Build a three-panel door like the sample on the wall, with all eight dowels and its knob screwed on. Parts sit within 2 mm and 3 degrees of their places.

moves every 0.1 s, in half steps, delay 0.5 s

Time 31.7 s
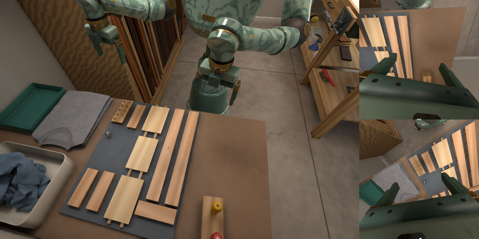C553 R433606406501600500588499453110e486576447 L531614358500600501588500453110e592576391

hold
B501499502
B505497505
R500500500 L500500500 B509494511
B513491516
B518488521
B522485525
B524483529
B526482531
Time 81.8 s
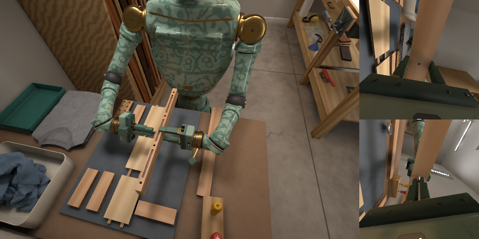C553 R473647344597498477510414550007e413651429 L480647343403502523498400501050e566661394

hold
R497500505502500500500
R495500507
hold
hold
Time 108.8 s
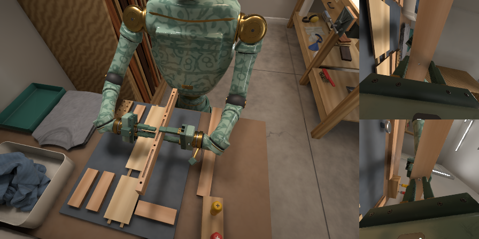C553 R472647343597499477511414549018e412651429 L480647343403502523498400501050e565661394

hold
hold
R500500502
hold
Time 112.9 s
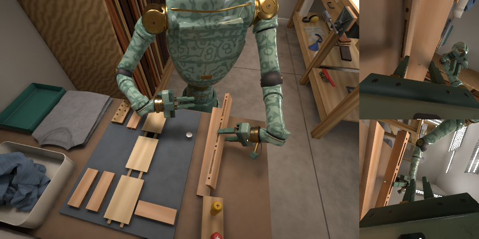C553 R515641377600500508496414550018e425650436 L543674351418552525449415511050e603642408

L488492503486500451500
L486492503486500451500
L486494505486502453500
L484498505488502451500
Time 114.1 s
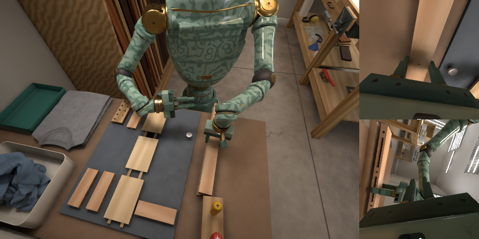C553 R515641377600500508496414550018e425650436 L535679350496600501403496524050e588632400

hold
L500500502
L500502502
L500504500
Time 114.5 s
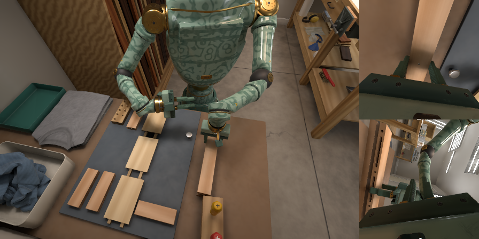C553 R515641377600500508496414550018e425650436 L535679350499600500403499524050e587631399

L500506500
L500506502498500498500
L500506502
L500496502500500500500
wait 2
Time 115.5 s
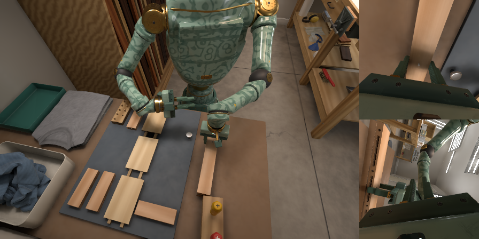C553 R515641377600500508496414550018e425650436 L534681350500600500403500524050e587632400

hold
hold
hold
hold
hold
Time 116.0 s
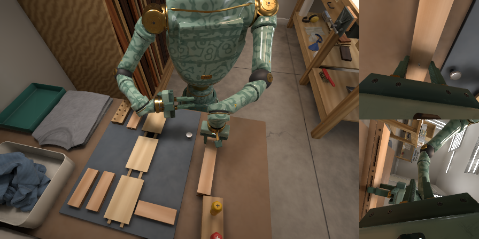C553 R515641377600500508496414550018e425650436 L535681350500600500403500524054e587632400

L502500500
hold
hold
hold
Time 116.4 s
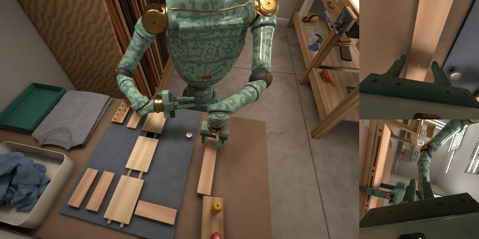C553 R515641377600500508496414550018e425650436 L535681350500600500403500524068e587632400

L503474510506482505503
L506452523511462507500
L512444539517444510500
L519452556523430510500
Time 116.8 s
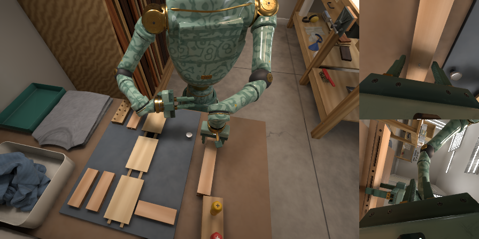C553 R515641377600500508496414550018e425650436 L535682350500600500403500524068e587632400

L524462568527422509500
L525468575530416505500
L525476579530412501500
L527480581530408497500
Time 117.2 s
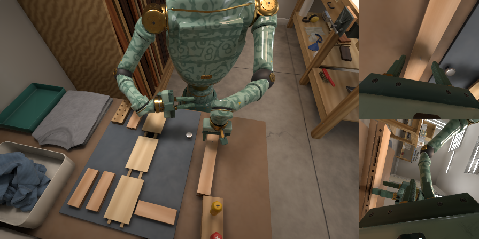C553 R515641377600500508496414550018e425650436 L536674354495600506400495500068e591631399

L525484577529404493500
L522488570525402488500
L517492560517402486500e557486515
L514494549511402485500e545488514
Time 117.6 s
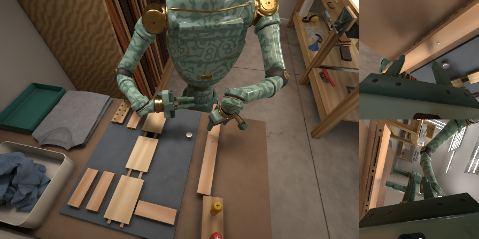C553 R515641377600500508496414550018e425650436 L541667369483597518418496443071e607630400

L508496539505404486500e533486509
L503498528499408488500e524482502
L498500518495412489500e512484497
L497502510489412491500e501486492
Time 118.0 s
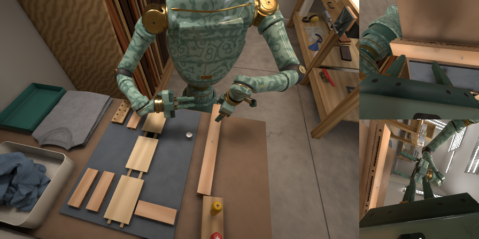C553 R515641377600500508496414550018e425650436 L546665383477596518475512404071e622627403

L495506506484414495500e493490491
L494510499482418498500
L492518495480420504500
L491526493475424506500
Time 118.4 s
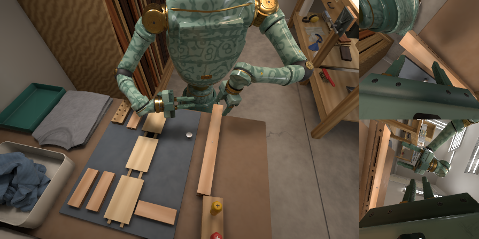C553 R515641377600500508496414550018e425650436 L547665389479598503542511410071e627624404

L492536495481444506500
L494542497489468505500
L498530500496486502500
L500510500
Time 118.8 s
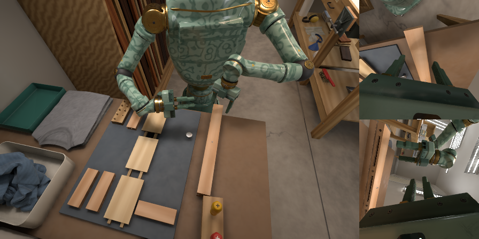C553 R515641377600500508496414550018e425649436 L546667389487597479586501449071e625623402

hold
hold
hold
L500500502
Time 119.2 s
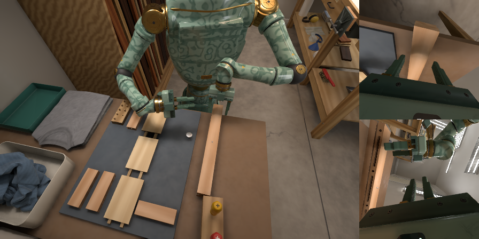C553 R515641377600500508496414550018e425650436 L544675388492594467597500476071e621628403

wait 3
L500510500
L500522500
L500528502e503526516
L500524502e503524516
L500514502498502500500e501512508
hold
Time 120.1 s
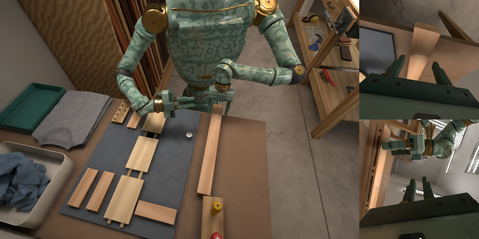C553 R515641377600500508496414550018e425649436 L544675388492594467597500476071e621628403

hold
hold
L500500500500498502460
L500500500500498502460
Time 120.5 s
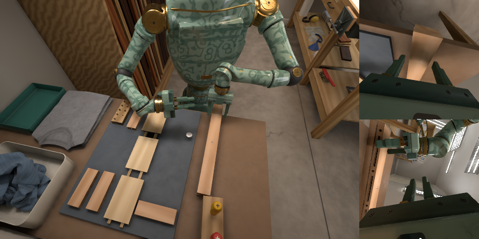C553 R515641377600500508496414550018e425650436 L544680388492594467597500476071e621632406

L500500502500500500460
L500498502500500500490
L500498502500500500490
L500498500500500500490
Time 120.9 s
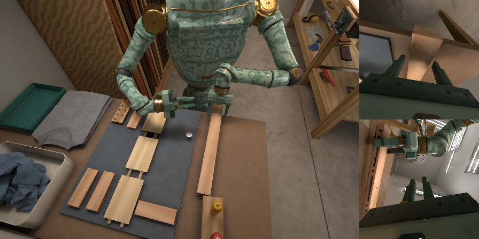C553 R515641377600500508496414550018e425650436 L544681388492594466597500475069e621632406

hold
hold
hold
hold
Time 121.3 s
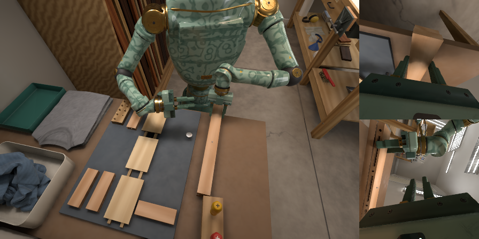C553 R515641377600500508496414550018e425650436 L544681388491594467597500475050e621632406

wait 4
L498502498
L500504498
L500506500
L500506502
hold
hold
R499502492508500521534
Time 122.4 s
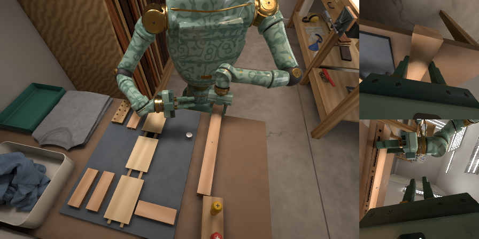C553 R515641377600500508496414550018e425650436 L544681388491594466597500475050e621633406

R498506482518502542500
R495518469525506559500
R492532461528510567500
R488540453528516571500
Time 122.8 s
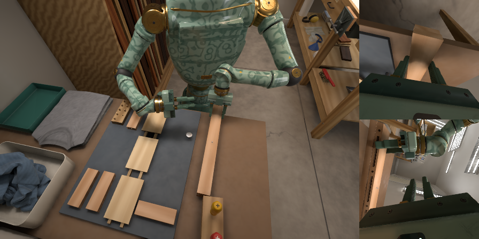C553 R515641377600500508496414550018e425650436 L544681388492594466597500475050e621633406

R485546448526518571500
R485548448524522570500
R483550448520526570500
R483552448516530570500
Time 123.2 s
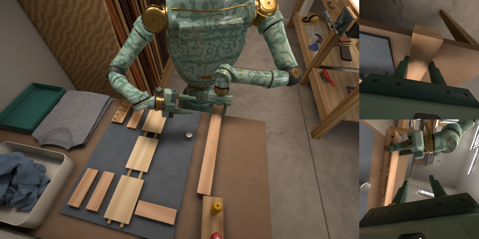C553 R514645371593535508531412535052e418636423 L544681388491594466597500475050e621633406

R481554450514532570500e561468427
R480554452510534569500e571472432
R482554456506534569500
R485550468500530560500
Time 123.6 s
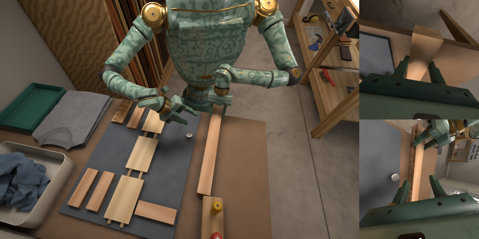C553 R511655361565575505574434513052e422625406 L544681388491594466597500475050e621633406

R488544479498524548500
R493528491497514528500
R498510500499506510500
hold
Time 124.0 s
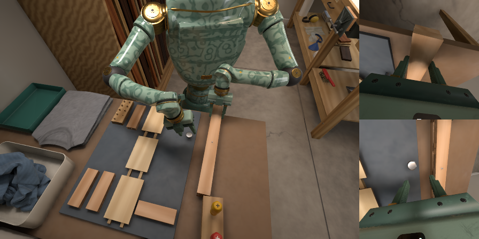C553 R507667350522597502597478488052e436618392 L544681388492594466597500476050e621633406

hold
hold
hold
hold
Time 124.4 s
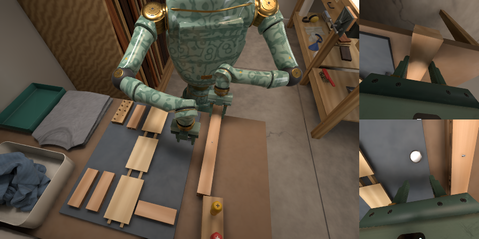C553 R505673347499600499597500477052e445616387 L544681388491594466597500476050e621633406

R506506519
R513512537502500498500
R514516547
R514518547
R512520543
R511522535
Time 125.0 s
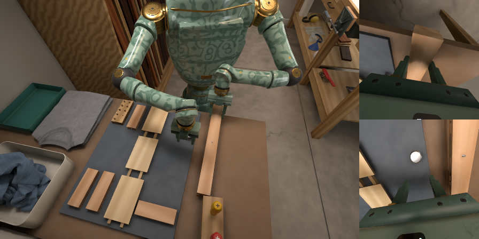C553 R506673349500600500597500477052e444617387 L544681388491594466597500476050e621633406

R506524521
R503524506
R500516500
hold
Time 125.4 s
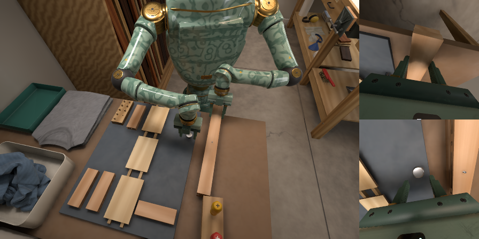C553 R509677358500600500597500477052e443619389 L544681388491594466597500476050e621633406

hold
hold
hold
hold
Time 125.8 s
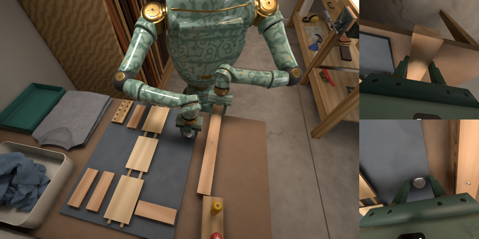C553 R510682361500600501597500476052e443622390 L544681388491594466597500476050e621633406

R500498500
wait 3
R500498500500498500460
R500498500500498500460
R500500500500500500460
R500500500500502500490
R500500502500500500490
R500500502500500500490
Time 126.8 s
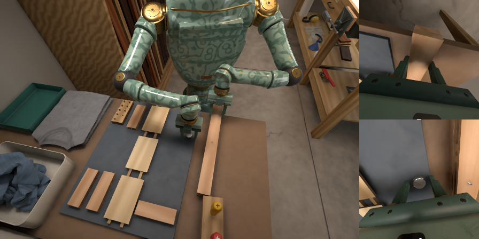C553 R510682361500600501597500477052e443622390 L544681388492594466597500476050e621633406

hold
R500500500
hold
hold
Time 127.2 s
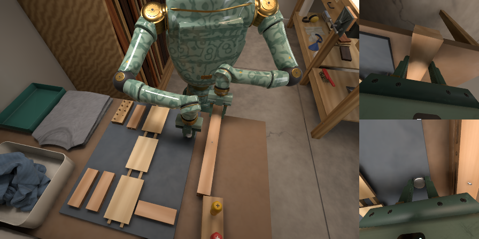C553 R510682360500600501597500477030e443622390 L544681388491594466597500476050e621633406

hold
R500476500
R500454500498496500500
R500452496495476493500
R501468490489452489500
R500482482483432486500e476520520
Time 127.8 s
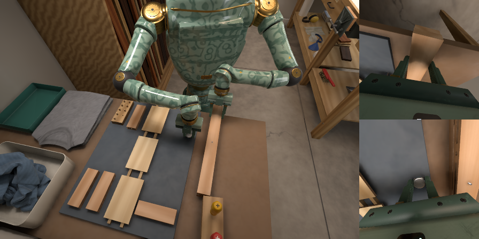C553 R510682360500600501597500477030e443622390 L544681388491594466597500476050e621633406

R500490476477422486500
R499494472473416489500
R499496470471416491500
R499498470468416495500
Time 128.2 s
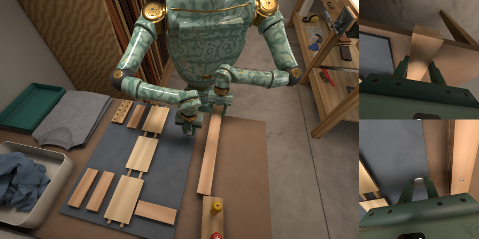C553 R510674360504600498599496488030e440619390 L544681388491594466597500476050e621633406

R499500470466416499500
R499500472464416503500
R498498474463416507500
R500496476461416510500
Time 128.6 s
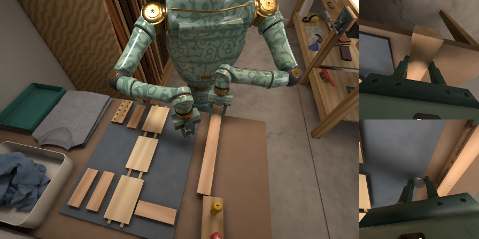C553 R510672355515598488592490538030e436623394 L544681388491594466597500476050e621633406

R502496478461414514500
R504496480462412519500
R505494484462412523500
R509492489464410525500
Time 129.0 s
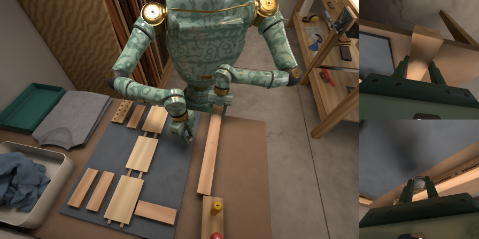C553 R509672348528593477547508588030e432626399 L544681388491594466597500476050e621633406

R509492493465410529500
R510492499467412531500
R512490501471412531500
R514488505475410534500
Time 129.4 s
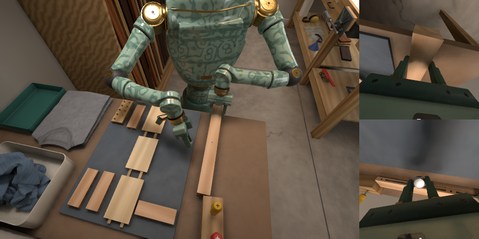C553 R510672343534590471485535592030e431626399 L544681388491594466597500476050e621633406

R513488509477410536500
R513490513481410536500
R515490513485408535500
R517490516491408535500
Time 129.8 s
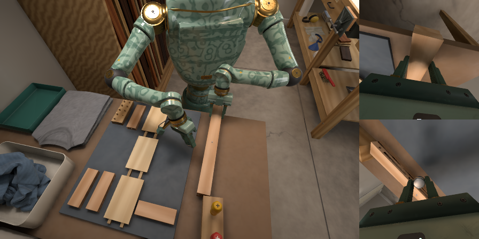C553 R512670342534589471427545552030e433624397 L544681388491594466597500476050e621633406

R516490518493408533500
R514492521497406532500
R514496521499406532500
R514502519503406528500
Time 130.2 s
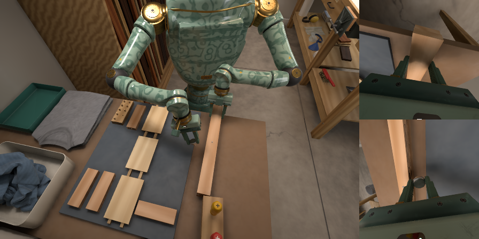C553 R515668344527593477404525488030e437620392 L544681388491594466597500476050e621633406

R510508517508410527500
R505514513508424521500
R503516508509442515500
R501512506505466509500
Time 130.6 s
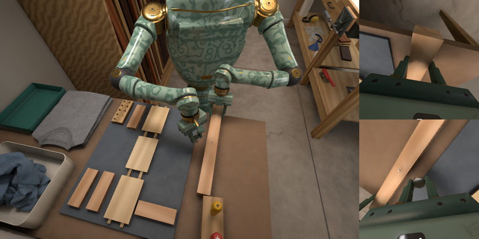C553 R518667348516598488431502428030e445616386 L544681388491594466597500476049e621633406

hold
hold
hold
hold
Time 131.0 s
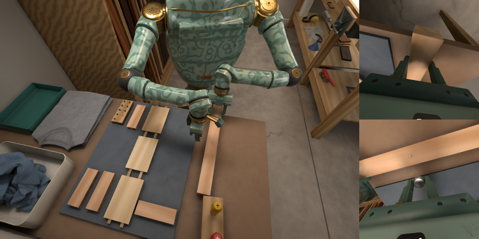C553 R520669351503600498484499401030e454616384 L544681388491594466597500476049e621633406

hold
hold
R516500497
R533502495
R541502494
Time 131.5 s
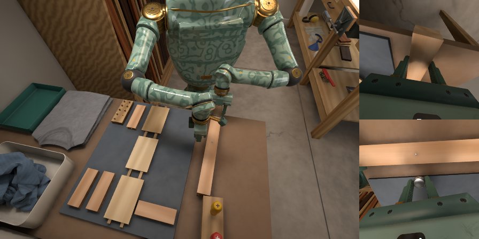C553 R520670351500600500494500400030e455616384 L544681388491594466597500476050e621633406

R543500494
R545500494
R543502494
R533506495
R518510498500500500500
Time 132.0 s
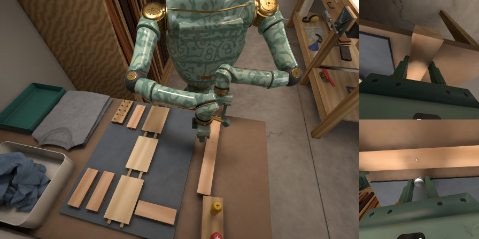C553 R525670351500600500494500400030e460616382 L544681388491594466597500476050e621633406

R508506501
hold
hold
hold
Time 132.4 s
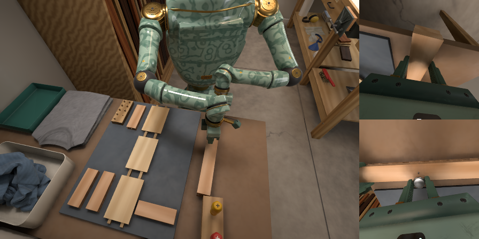C553 R534671349500600500494500400030e469616382 L544681388491594466597500476050e621633406

R500500500
R500502500
R500504502
R500506502
R500498500 L500500500500500500500
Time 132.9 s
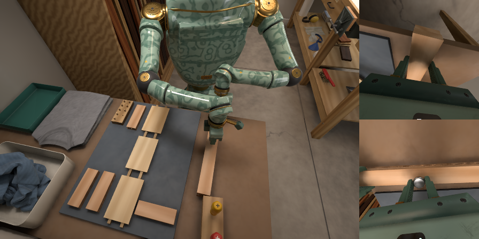C553 R535672349500600500494500400030e470617382 L544681388491594466597500476050e621633406

hold
hold
R500500502
hold
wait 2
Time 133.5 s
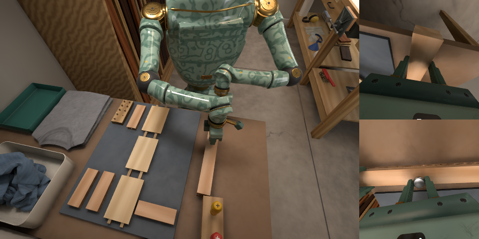C553 R535672349500600500494500400030e470617382 L544681388491594466597500476050e621633406

R500502500500506500500
R500504500500544500500
R502504502500588500500
R500504500498610500500
R500504500500614500500
R498504498500614500500
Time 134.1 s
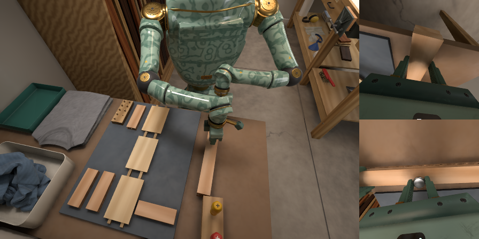C553 R535672349500600500493500400030e470617382 L544681388491594466597500476050e621633406

R496502500500612502500
R494502499500612502500
R496496502498612500500
R498496504498612500500
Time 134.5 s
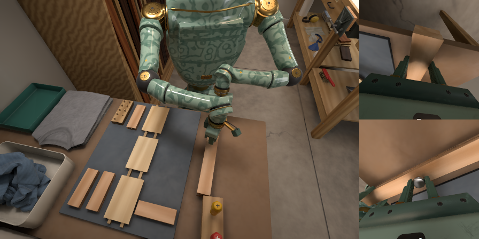C553 R535673349500600499437500423030e470614381 L544681388491594466597500476050e621633406

R500496504500614502500
R500496504500614500500 L502498500
R502498504500612500500
R502498504500612500500
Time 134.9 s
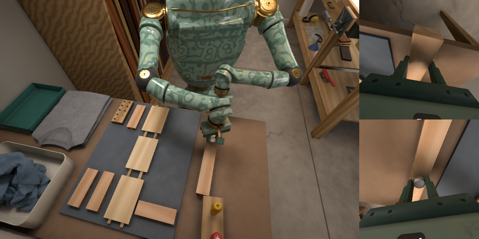C553 R535673349500600500400500494030e469612380 L544682388491594467597500475050e621633406

R502498502502612500500
R502498500500614500500e507474495
R500498500500614500500
R500496502500612500500
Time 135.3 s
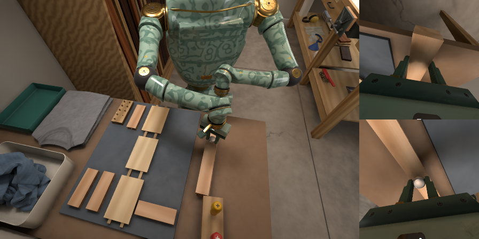C553 R535673349500600499428501569030e469608379 L544682388491594467597500475050e621633406

R498496502500612500500
R500498502500612500500
R500498500500614500500
R500498502500614500500
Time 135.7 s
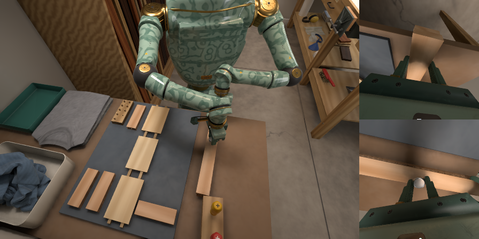C553 R535673349500600499502501600030e470603378 L544682388491594467597500475050e621633406

R498498502498612500500
R498498502498612500500
R498496502500612500500e510470497
R500498500500614500500
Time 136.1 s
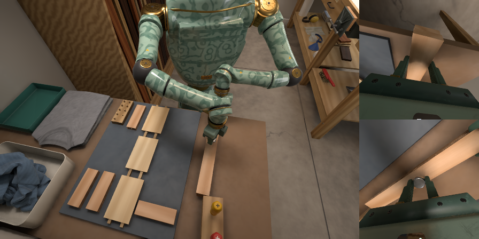C553 R535673349500600500574500567030e471599378 L544682388491594467597500475050e621633406

R500498500500614500500
R498496500500614500500
R498498502498604502500
R498498502498566502500
